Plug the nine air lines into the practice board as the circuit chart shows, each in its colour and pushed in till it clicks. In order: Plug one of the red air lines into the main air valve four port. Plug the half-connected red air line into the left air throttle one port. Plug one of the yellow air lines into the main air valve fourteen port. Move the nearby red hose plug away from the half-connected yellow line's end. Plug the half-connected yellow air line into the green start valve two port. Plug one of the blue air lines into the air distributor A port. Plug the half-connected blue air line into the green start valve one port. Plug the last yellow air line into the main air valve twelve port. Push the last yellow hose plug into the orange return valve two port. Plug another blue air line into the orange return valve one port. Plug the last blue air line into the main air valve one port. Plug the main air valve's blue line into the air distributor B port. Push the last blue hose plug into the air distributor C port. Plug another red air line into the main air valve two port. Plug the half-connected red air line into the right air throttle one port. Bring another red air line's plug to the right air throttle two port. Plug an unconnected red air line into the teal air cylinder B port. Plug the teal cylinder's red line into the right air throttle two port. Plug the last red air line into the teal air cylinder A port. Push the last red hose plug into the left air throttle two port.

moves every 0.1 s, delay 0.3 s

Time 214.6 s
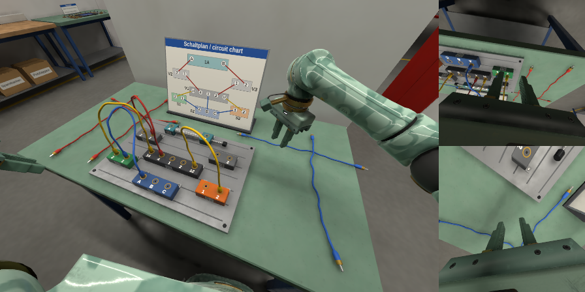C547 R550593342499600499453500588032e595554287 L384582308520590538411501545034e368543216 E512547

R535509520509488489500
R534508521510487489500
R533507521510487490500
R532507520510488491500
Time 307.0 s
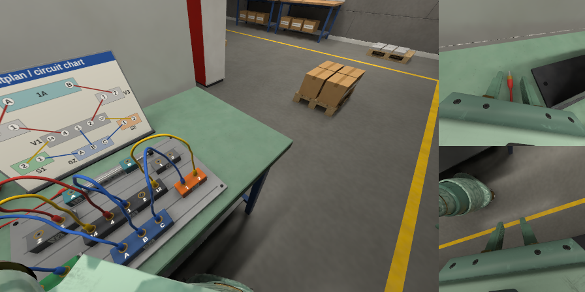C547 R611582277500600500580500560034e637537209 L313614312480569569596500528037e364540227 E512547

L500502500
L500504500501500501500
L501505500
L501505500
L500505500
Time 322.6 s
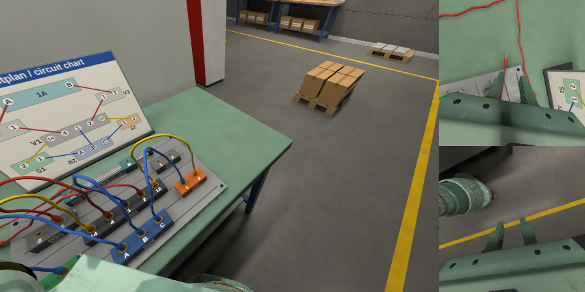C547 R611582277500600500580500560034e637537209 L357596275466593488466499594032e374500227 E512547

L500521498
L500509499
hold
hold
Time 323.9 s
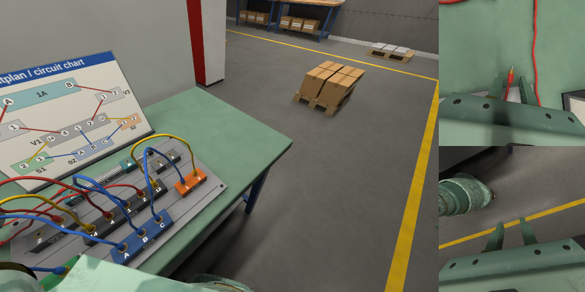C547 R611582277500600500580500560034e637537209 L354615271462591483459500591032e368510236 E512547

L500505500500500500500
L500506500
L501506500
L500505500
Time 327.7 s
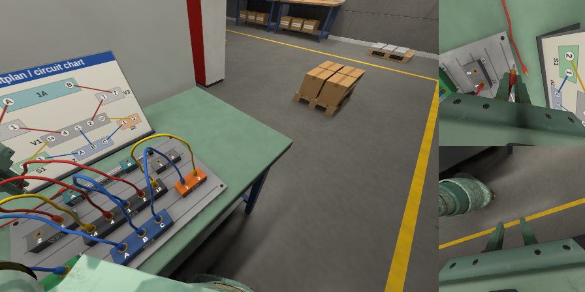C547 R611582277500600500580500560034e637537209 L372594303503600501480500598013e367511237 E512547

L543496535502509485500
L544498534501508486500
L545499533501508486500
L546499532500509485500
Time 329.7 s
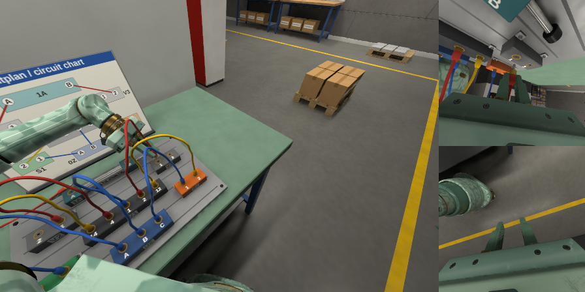C547 R611582277500600500580500560034e637537209 L446601334571567480528500596013e376559280 E512547

L500503500
L500505500
L500506500
L500505500500500501500
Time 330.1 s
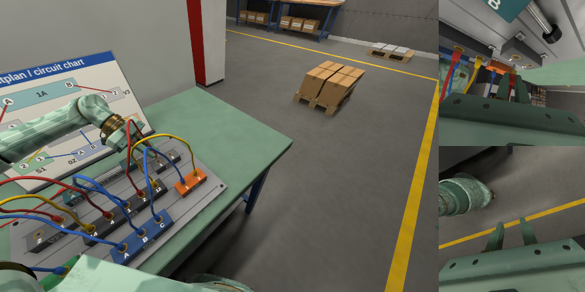C547 R611582277500600500580500560034e637537209 L446602334571567480528500596013e376560280 E512547

L500505500
L500505499
L500505499
L500505500
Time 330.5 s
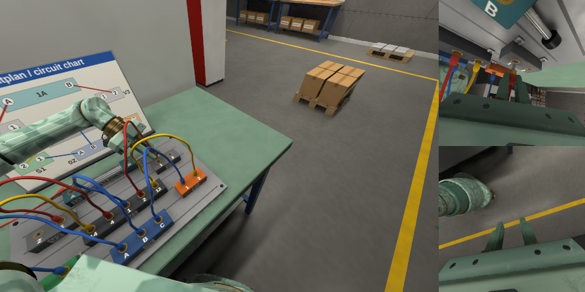C547 R611582277500600500580500560034e637537209 L446604334571568480528500596013e376561281 E512547

L500505500
hold
L500503499
hold
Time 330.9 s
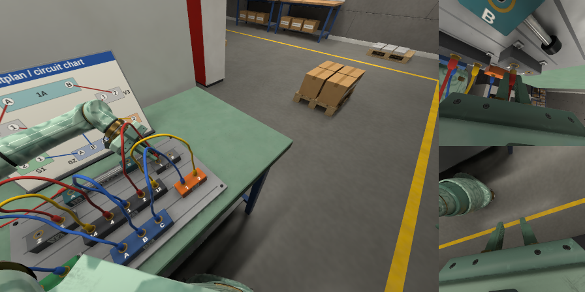C547 R611582277500600500580500560034e637537209 L446606334571568480528500596013e377561281 E512547

hold
L500505499
L500509499
L500511499
L500512499
L500514499
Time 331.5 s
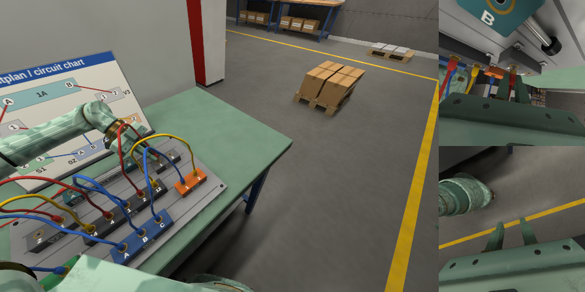C547 R611582277500600500580500560034e637537210 L446607335571568480528499596013e377562281 E512547

L500516499
L500516499
hold
hold
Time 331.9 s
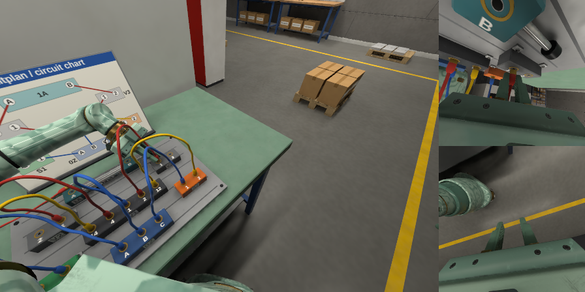C547 R611582277500600500580500560034e637537210 L446608335572567480528499596013e377563281 E512547

L501509499
L501505499
L501501499
L500498499
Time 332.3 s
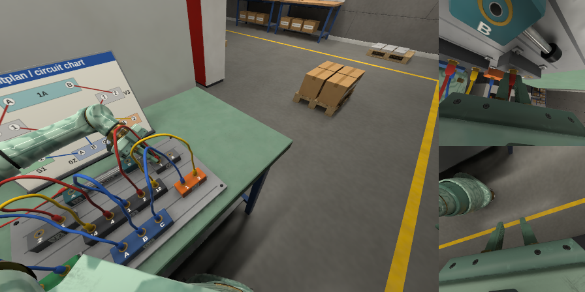C547 R611582277500600500580500560034e637537210 L446609335572567480528499596013e377563281 E512547

L500497499
hold
hold
L500499499
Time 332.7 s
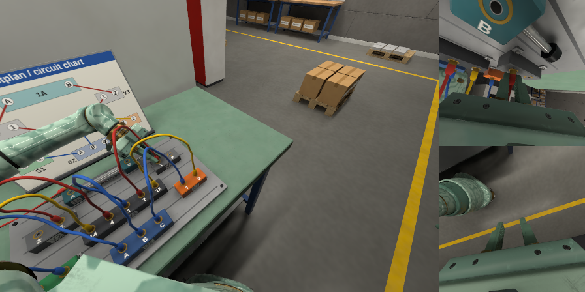C547 R611582277500600500580500560034e637537209 L446609334571568480528500596013e377562280 E512547

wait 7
L500499499500500500514
hold
hold
hold
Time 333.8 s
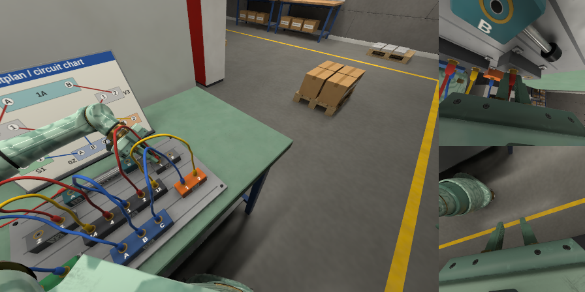C547 R611582277500600500580500560034e637537209 L446609334571568480528500596013e377562280 E512547

L498499501
L490491503
L482482504500501500505
L477477503501504503500
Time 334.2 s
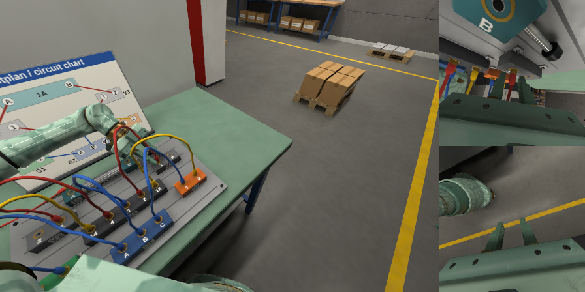C547 R611582277500600500580500560034e637537209 L446609334571568480528500596027e377562281 E512547

L475476501502506506500
L477477497503510508500
L481478494504513510500
L483479493506514512500
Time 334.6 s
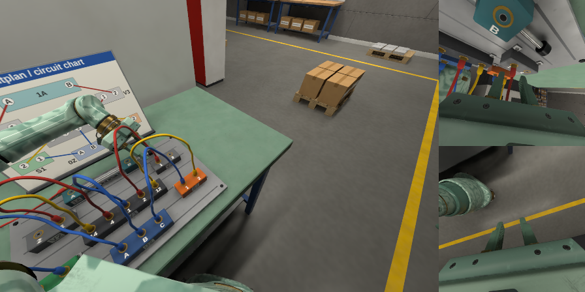C547 R611582277500600500580500560034e637537209 L438601336568570478531500595032e375556281 E512547

L483480492506514512500
L483481492506514511500
L483482493507514510500
L482483493508514510500
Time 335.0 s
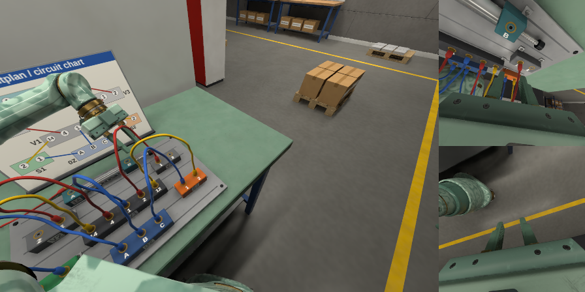C547 R611582277500600500580500560034e637537209 L429591333551582473548499587032e374550282 E512547

L480485493508513510500
L480487492508513509500
L479489492509514509500
L478491493509514509500
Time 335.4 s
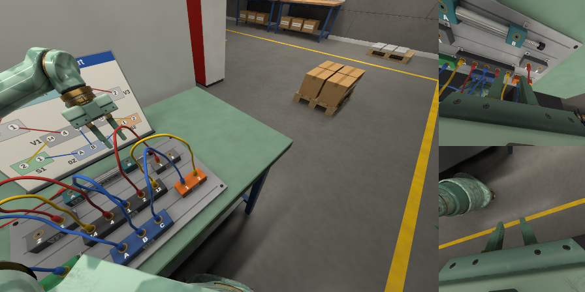C547 R611582277500600500580500560034e637537209 L421583330531591474566499575032e373544280 E512547

L478492493510513508500
L477494492510513507500
L476495492511513506500
L475496492511513506500
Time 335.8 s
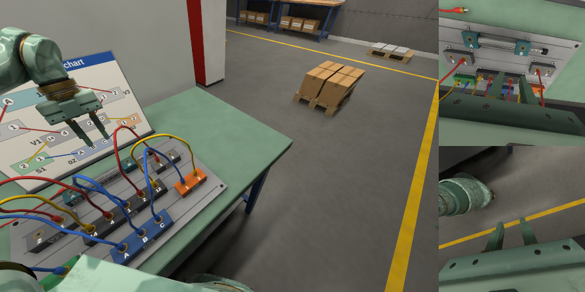C547 R611582277500600500580500560034e637537209 L411579327513597482580500560032e369540274 E512547

L475498492511514506500
L475500492512514505500
L476501492512513504500
L477502492512513504500
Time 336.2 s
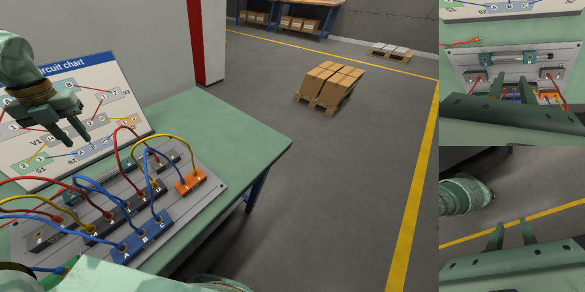C547 R611582277500600500580500560034e637537209 L401577324501600497591500542032e365535261 E512547

L477503493512513503500
L479505494512513502500
L480507494513513502500e502499461
L481508494513513501500e503504460
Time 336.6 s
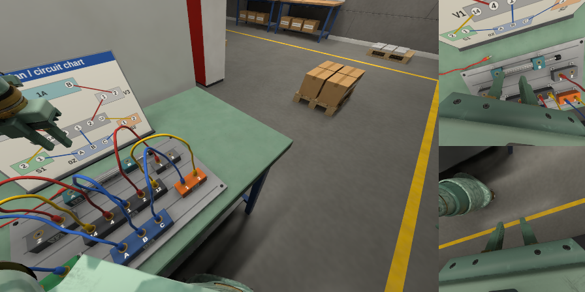C547 R611582277500600500580500560034e637537209 L390578320496599516598500522032e363529244 E512547

L482510494513513500500
L484512495513513500500
L485514495513513500500
L486516495513513499500
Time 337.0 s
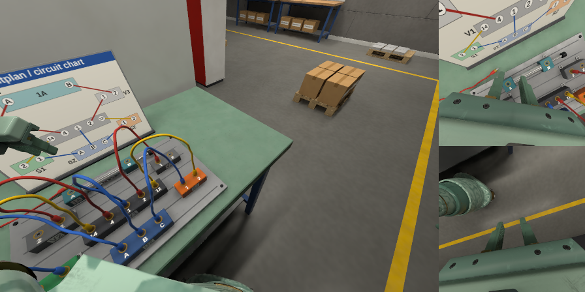C547 R611582277500600500580500560034e637537209 L382581317500594535600500501032e365530227 E512547

L487517495512514498500
L488518495512514497500
L489520495512513496500e507526483
L489521495512513496500
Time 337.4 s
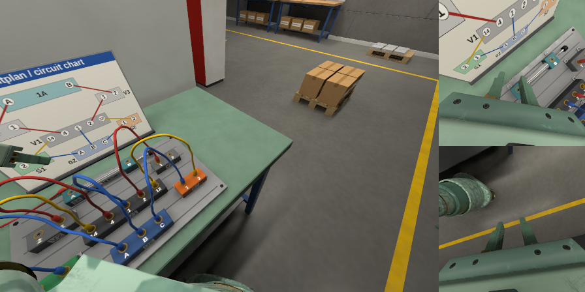C547 R611582277500600500580500560034e637537209 L376588315510585551598500480032e368535214 E512547

L490523495512513496500
L491529495510512496500
L493534496508510497500
L496531497505506498500
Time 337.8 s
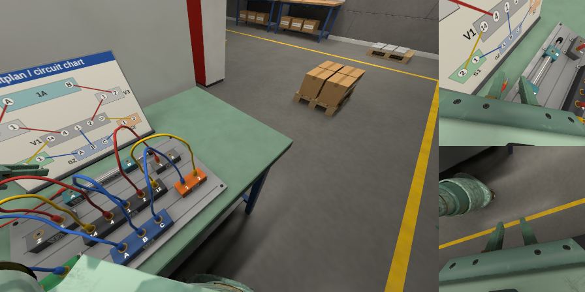C547 R611582277500600500580500560034e637537209 L371597313527573562592500461032e371547209 E512547

L498524498
L500513499500501501500
hold
hold
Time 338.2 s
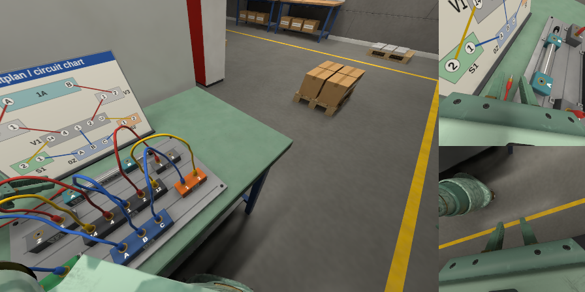C547 R611582277500600500580500560034e637537209 L369611312538565566587500450032e372557211 E512547

hold
hold
L500500500500500500488
L500502501500502500500e500505503
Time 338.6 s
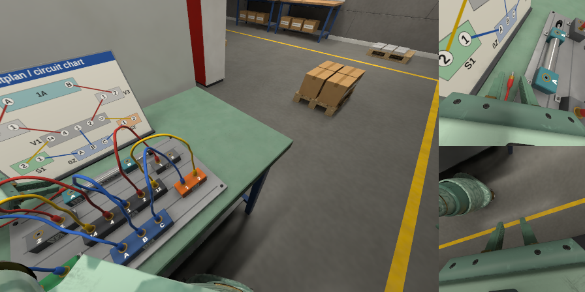C547 R611582277500600500580500560034e637537209 L369613312538565565586501449032e372557211 E512547

L501504501500504499500
L501505501500504499500
L501505501501504500500
L501505500501504500500
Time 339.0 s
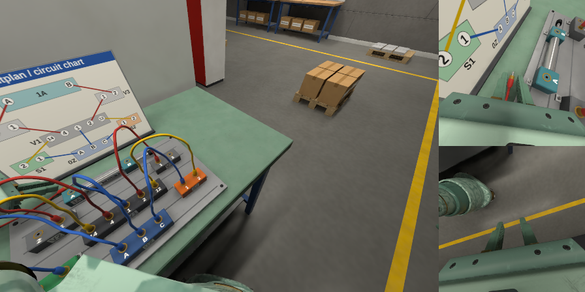C547 R611582277500600500580500560034e637537209 L369614312540565564585500447020e372558212 E512547

L501505500500503500500
L501505500500502500500
L501505500
L500505500
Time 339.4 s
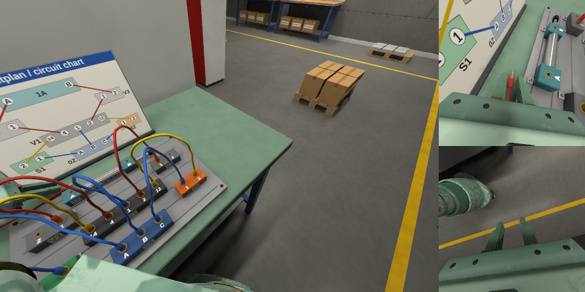C547 R611582277500600500580500560034e637537209 L369617312544565562582500442020e371559214 E512547

L500505500
L500505500
L500505500
L500506500
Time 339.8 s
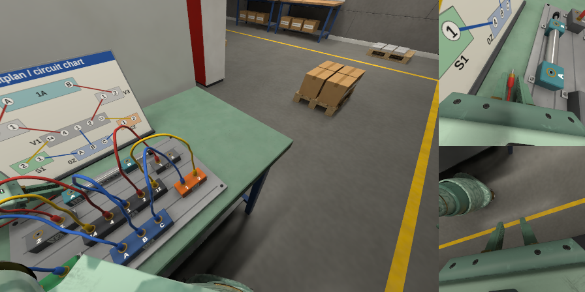C547 R611582277500600500580500560034e637537209 L369619312545564562581500441020e371560215 E512547

L500506499
L499505499
L500500500
hold
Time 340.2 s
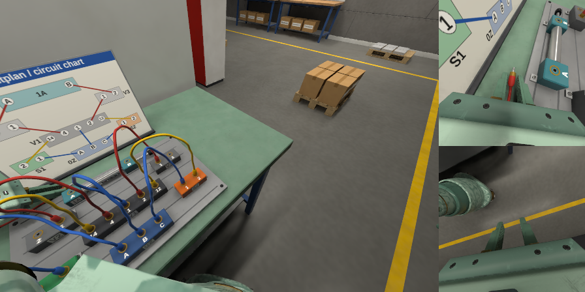C547 R611582277500600500580500560034e637537209 L369621312545564562581500441020e371561216 E512547

hold
hold
hold
hold
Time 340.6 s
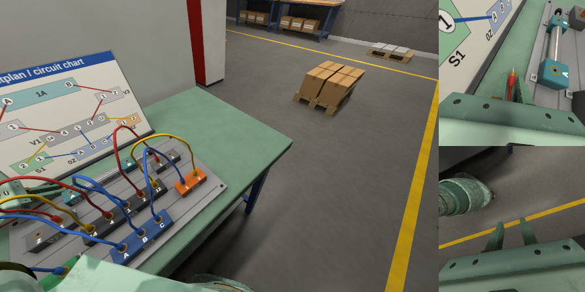C547 R611582277500600500580500560034e637537209 L370621312545564562581500441020e371561216 E512547

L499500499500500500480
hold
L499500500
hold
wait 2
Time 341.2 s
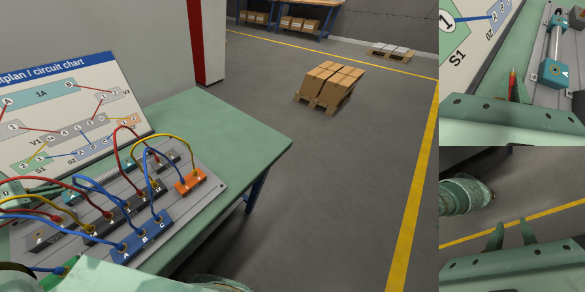C547 R611582277500600500580500560034e637537209 L369621312545564562581500441013e371561216 E512547

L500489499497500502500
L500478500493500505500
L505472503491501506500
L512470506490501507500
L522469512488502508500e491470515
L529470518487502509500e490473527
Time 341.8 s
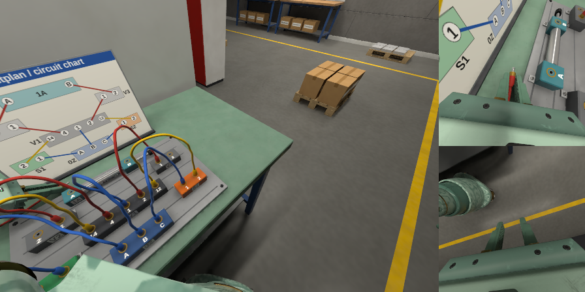C547 R611582277500600500580500560034e637537209 L369615312541571558581500442014e368552216 E512547

L532471521487502510500e491478534
L533473521487503510500e492482541
L534477523487503510500e494488548
L534481526487503510500e498494558
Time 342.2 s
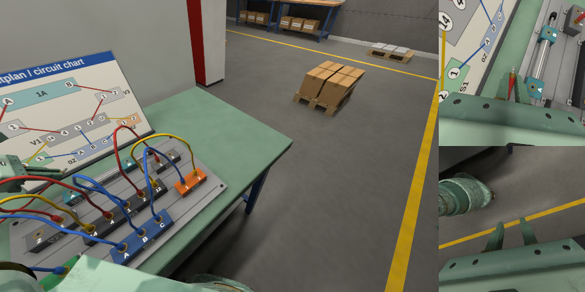C547 R611582277500600500580500560034e637537210 L379602318532585542579500439013e364540227 E512547

L535487528487504510500
L536491530487505511500
L536496531488506511500
L535499531489506511500
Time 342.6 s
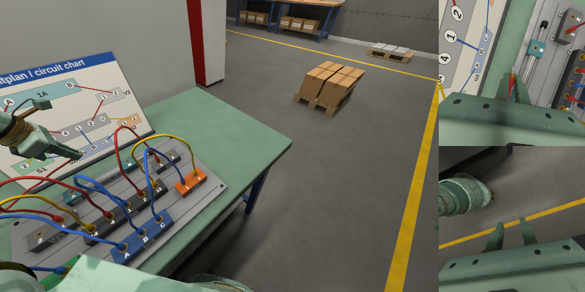C547 R611582277500600500580500560034e637537210 L394592329519596522576500435013e363537252 E512547

L534500532489506511500
L534500532489506512500
L535499532489506512500
L535499530490506513500
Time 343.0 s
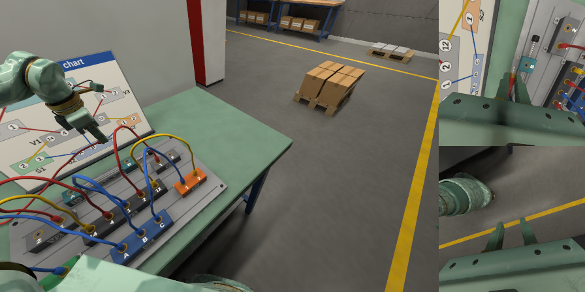C547 R611582277500600500580500560034e637537209 L409591344503600503570500429013e374539283 E512547

L535500524491507513500
L534501516491507513500
L534503503490507514500
L535505491490507514500
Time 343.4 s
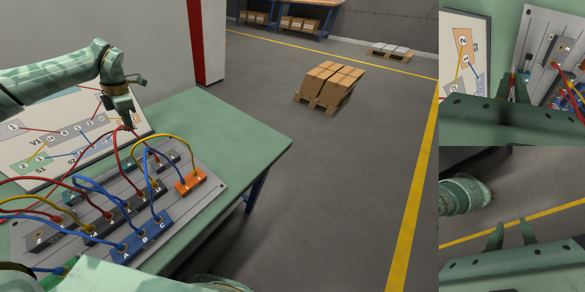C547 R611582277500600500580500560034e637537209 L424591358484598486564500423013e396536307 E512547

L535507479491506513500e539489514
L533509470492506513500
L530510468493506513500
L526512471493505511500e530500506
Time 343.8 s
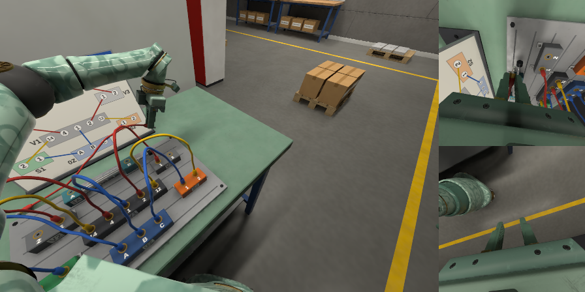C547 R611582277500600500580500560034e637537209 L439593357463589475556500417013e417532317 E512547

L517515481495502507500e522505504
L507517492e510509502
L501511497499500500500e503508501
L500503499
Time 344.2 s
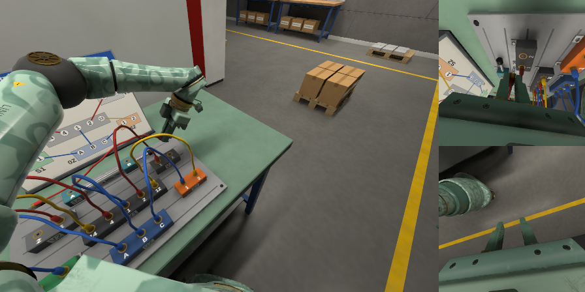C547 R611582277500600500580500560034e637537209 L452598345445578470548500413013e429532320 E512547

hold
hold
L499500500
L499502500
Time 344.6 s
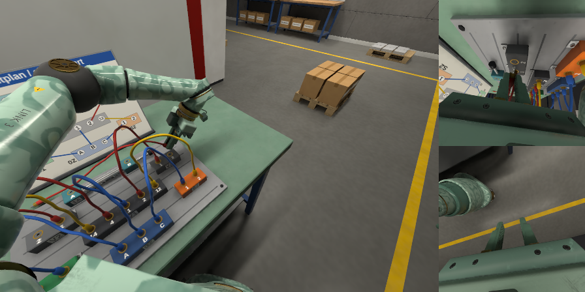C547 R611582277500600500580500560034e637537209 L453602344444577469549500413013e430535320 E512547

L499504499
L500505499
L500505499500500501500
L499504500
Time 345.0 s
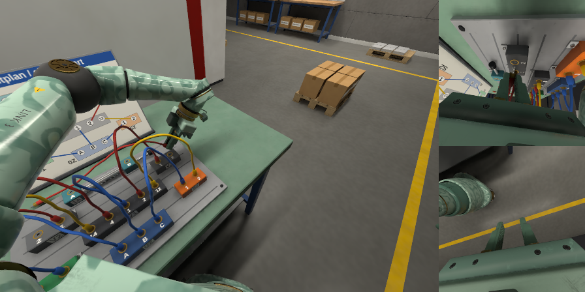C547 R611582277500600500580500560034e637537209 L453603344444577469549500413013e430535320 E512547

L499504500
L500505499
L500505499
L500505500
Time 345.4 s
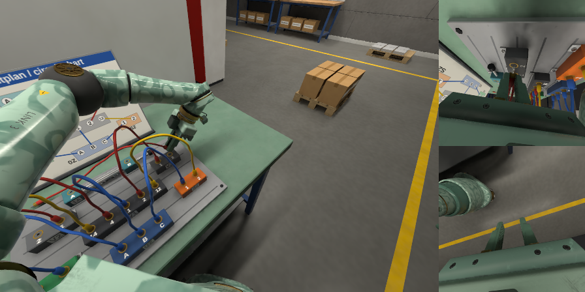C547 R611582277500600500580500560034e637537209 L452605344444576469549500413013e430537320 E512547

L500505500
L500505500
L500507500
L500500500
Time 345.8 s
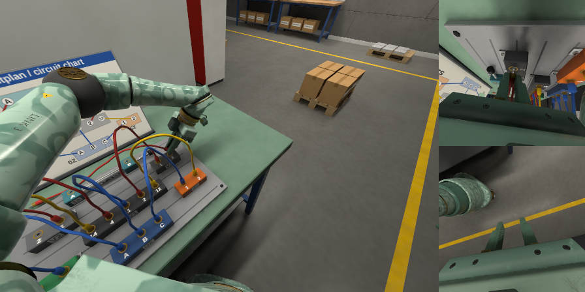C547 R611582277500600500580500560034e637537209 L453607344444576468549500413013e431538320 E512547

hold
hold
hold
hold
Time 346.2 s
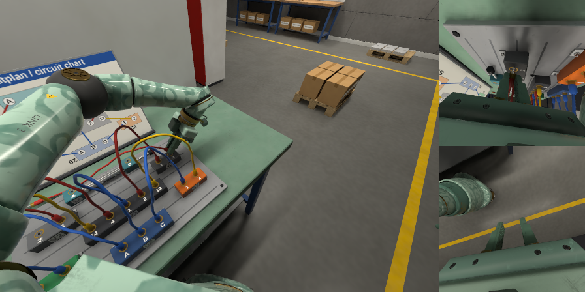C547 R611582277500600500580500560034e637537209 L453607344443576469548500413013e431538320 E512547

hold
hold
L499498499
L499497499
L498498499
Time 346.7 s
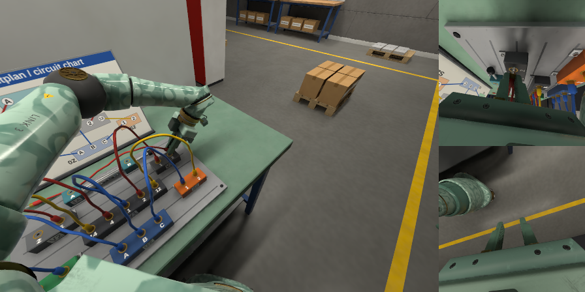C547 R611582277500600500580500560034e637537209 L453607344444576469549500413013e431538320 E512547

L498501499
L499503499
L500504499
L500505499
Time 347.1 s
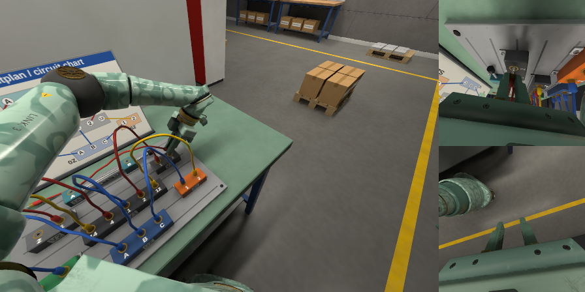C547 R611582277500600500580500560034e637537209 L452607344444576469549500413013e430538320 E512547

L500506499
L500500500
hold
hold
